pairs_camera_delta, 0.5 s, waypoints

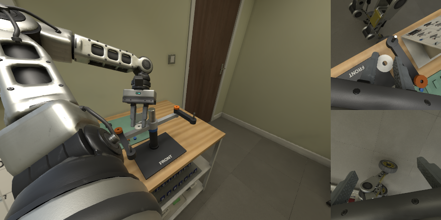R 336 672 -150, 0 87 50, -42 45 -79, 110. L -97 50 396, -6 100 -5, -99 -5 9, 28. Base. Head 55 30. Camera 1300, 0 -87 -50

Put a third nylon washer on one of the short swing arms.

R: position x=+0 y=+0 z=+0 | L: position x=+1 y=+0 z=+0 grip=-28 | base forward=-34 left=+0 turn_left=+0.3
